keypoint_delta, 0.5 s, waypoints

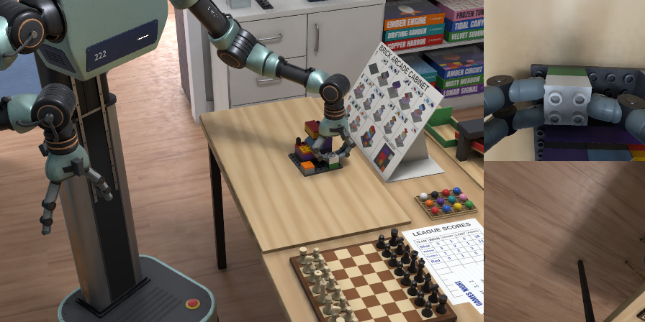R -364 782 1057, 0 100 0, 64 0 77, 126, tips 0 -75 146, 12 74 147, -12 74 147. L 237 1064 1655, 0 100 -2, -95 0 -32, 26, tips 0 24 129, 12 -20 130, -12 -20 130. Base. Camera 1107, -2 54 84, 100 3 0

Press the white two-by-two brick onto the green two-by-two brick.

R500500500500500500500500500i500500500m500500500 L500481495479500493520500506t500511504i500485505m500485505 B500500500
